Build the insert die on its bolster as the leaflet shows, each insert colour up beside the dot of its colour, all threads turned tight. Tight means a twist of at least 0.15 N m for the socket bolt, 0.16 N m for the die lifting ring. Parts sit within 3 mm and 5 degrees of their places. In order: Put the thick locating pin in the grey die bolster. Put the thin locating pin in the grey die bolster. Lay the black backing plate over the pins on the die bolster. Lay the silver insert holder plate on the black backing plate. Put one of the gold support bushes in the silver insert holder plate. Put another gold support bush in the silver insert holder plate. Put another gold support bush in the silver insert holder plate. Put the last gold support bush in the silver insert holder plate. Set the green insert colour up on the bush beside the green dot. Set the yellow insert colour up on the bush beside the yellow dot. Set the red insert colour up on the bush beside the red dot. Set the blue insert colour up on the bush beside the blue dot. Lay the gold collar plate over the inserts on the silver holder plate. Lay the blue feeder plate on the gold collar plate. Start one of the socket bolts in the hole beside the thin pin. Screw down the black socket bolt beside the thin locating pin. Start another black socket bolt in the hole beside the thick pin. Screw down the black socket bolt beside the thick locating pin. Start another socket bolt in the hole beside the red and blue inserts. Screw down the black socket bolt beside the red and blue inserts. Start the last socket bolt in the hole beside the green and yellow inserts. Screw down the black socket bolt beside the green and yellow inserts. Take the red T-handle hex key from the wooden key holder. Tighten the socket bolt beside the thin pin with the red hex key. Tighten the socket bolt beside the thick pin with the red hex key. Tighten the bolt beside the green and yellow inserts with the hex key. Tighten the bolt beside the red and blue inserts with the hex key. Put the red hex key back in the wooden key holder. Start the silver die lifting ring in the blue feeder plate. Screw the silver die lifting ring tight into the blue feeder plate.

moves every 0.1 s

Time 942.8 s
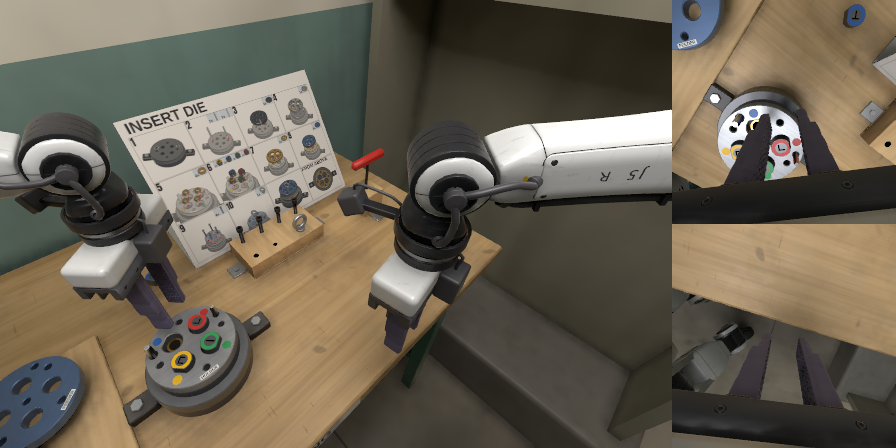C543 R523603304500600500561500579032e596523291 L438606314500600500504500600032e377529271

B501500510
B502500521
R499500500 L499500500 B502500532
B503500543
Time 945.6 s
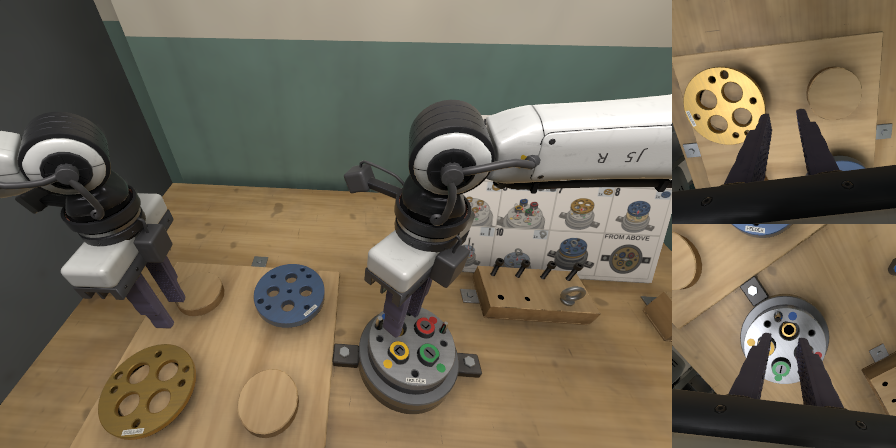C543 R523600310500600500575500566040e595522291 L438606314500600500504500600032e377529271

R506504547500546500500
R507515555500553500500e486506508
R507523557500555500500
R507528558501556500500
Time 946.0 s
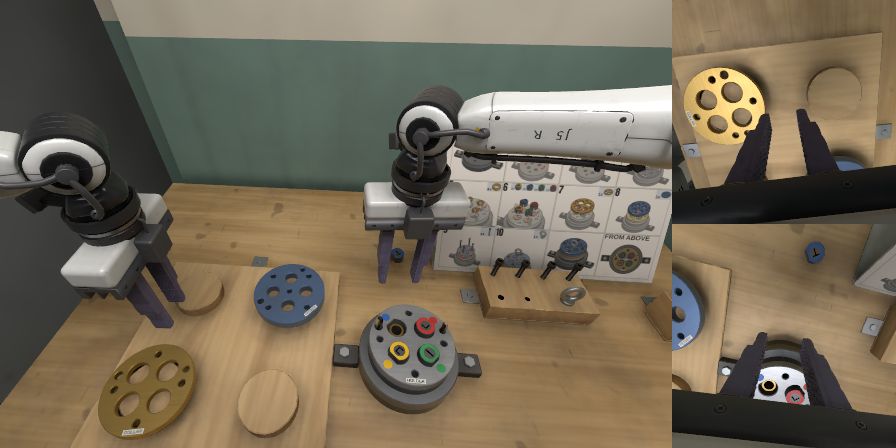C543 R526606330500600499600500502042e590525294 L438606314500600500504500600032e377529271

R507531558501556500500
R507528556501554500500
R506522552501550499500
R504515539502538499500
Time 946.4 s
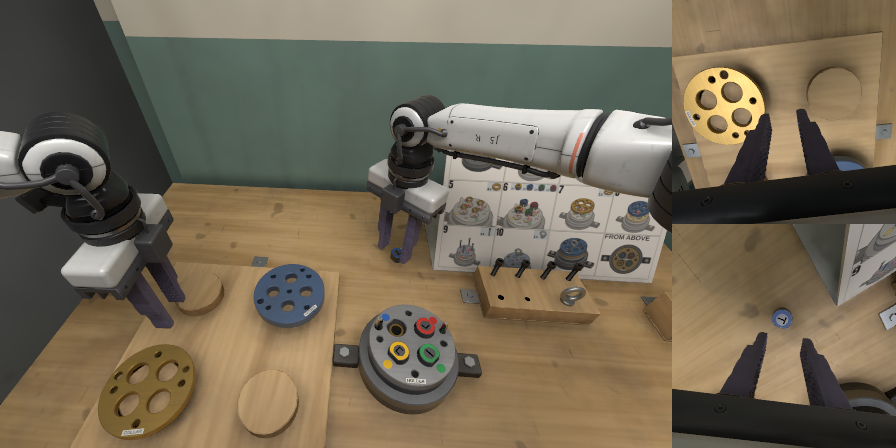C543 R529618356500600498565499424042e576535299 L438606314500600500504500600032e377529271

R503510525502524500500
R502505513502512500500
R500502505501504500500
hold
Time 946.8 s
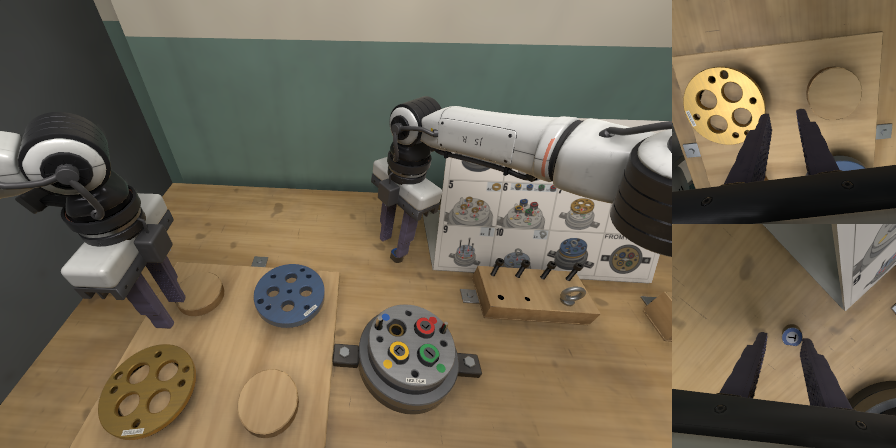C543 R529620361500600499551500414042e570538300 L438606314500600500504500600032e377529271

hold
hold
hold
R505502497
R510505495
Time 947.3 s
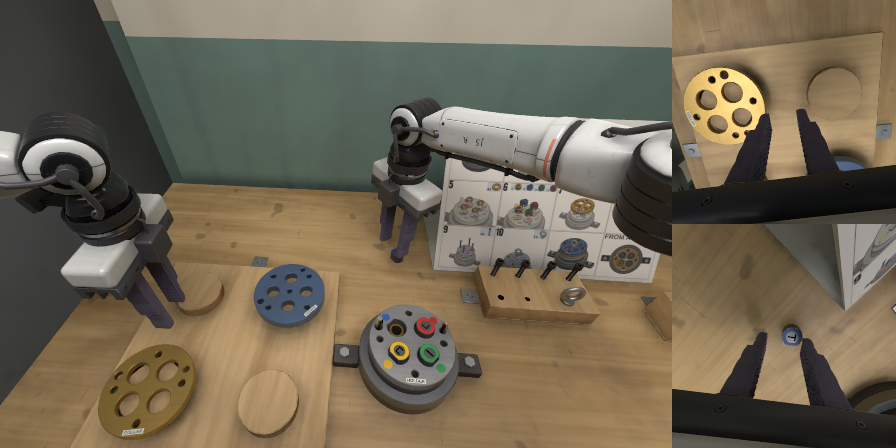C543 R530620361500600500552500414042e571538300 L438606314500600500504500600032e377529271

R508510497
R503514499500500500460
R500511499500499500460
R500505499500500500460
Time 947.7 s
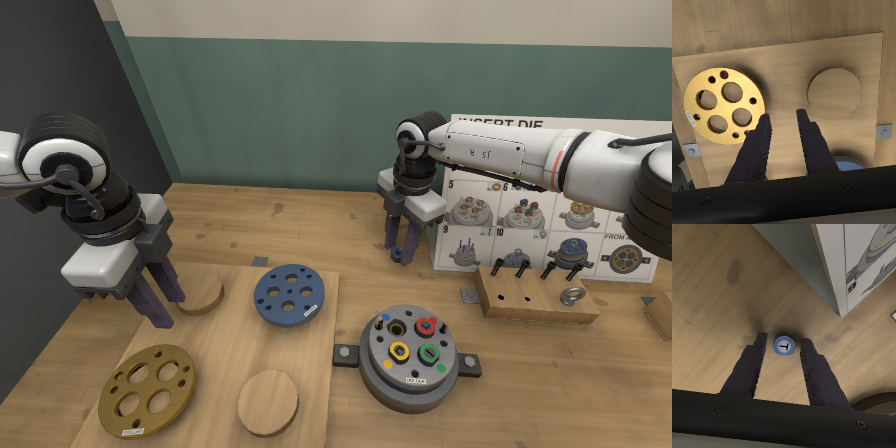C543 R532625360500600500552500415041e573540299 L438606314500600500504500600032e377529271

R500501500500500500460
hold
R500500500
hold
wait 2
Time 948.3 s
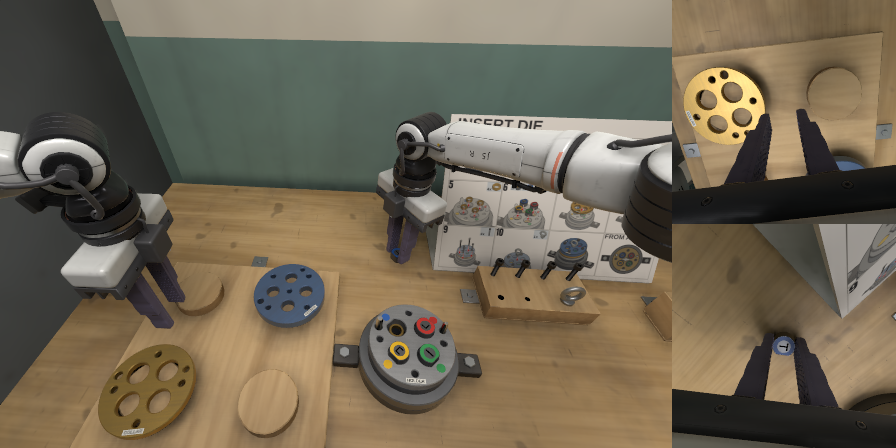C543 R532625360500600500552500415026e573540300 L438606314500600500504500600032e377529271

R500491499500501500500
R499481497500503500500
R497467488500510500500
R495457475500520500500e520466494
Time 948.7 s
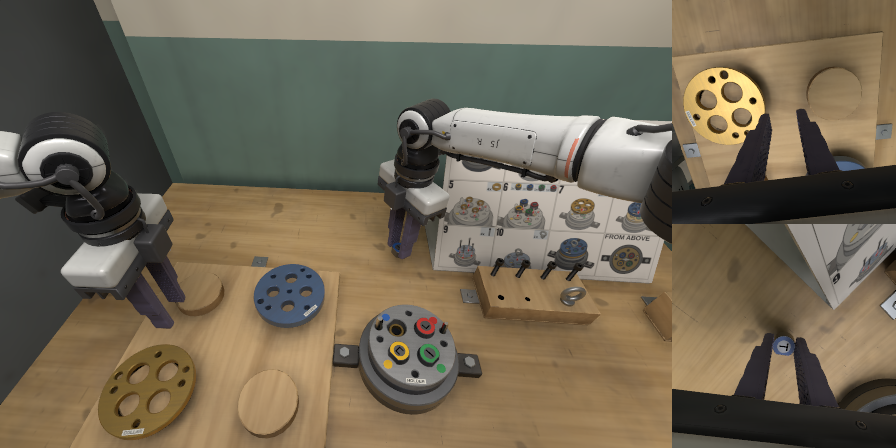C543 R531617357500600500546500411026e576535299 L438606314500600500504500600032e377529271

R492454461500531500500e525460489
R490459449499540500500e523459486
R489472443498545500500e520465485
R488485442499547500500e514472487
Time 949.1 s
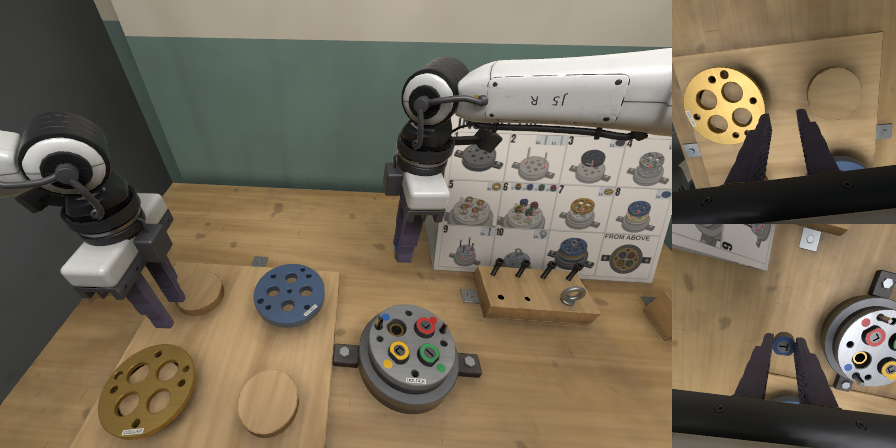C543 R527600337500600501492501400026e587517293 L438606314500600500504500600032e377529271

R488494443499546500500e511478488
R489498445499544501500e507481490
R490503455499537501500e502485493
R493509470499525500500e498494498
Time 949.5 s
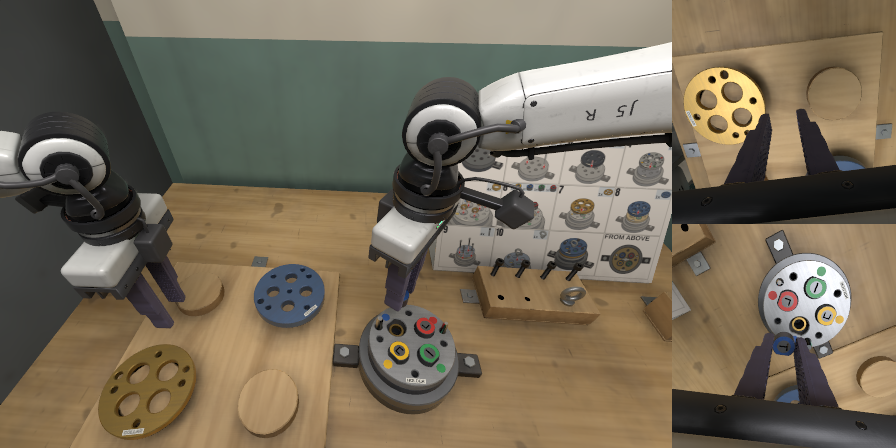C543 R523599315500600501434501425026e590509289 L438606314500600500504500600032e377529271

R496514484499513500500e498502502
R499516494499505500500e498506504
R500513499e498505503
R500506500
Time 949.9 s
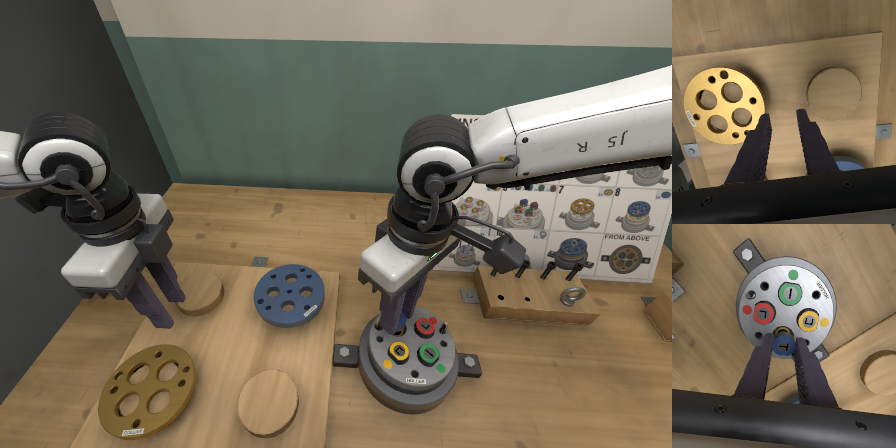C543 R522605310500600500426500433026e589510290 L438606314500600500504500600032e377529271

R499501500
R499500500
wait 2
R500500500
R501500500500501501500
